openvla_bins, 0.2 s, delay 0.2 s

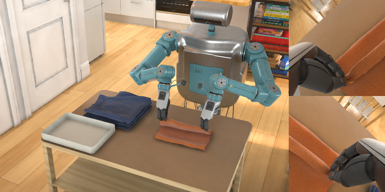R 103 101 1819, 14 77 62, -41 62 -67, 0, tips 16 48 123, 21 64 124, 4 60 125. L 289 142 1742, 5 75 66, 41 -62 67, 0, tips 16 -43 124, 21 -58 125, 4 -56 125. Base. Camera 1829, 0 -88 -47

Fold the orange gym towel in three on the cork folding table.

125 139 125 134 130 125 0 128 128 128 128 128 128 128 128 128 125 139 126 135 130 125 0 128 128 128 128 128 128 128 128 128 128 128 128
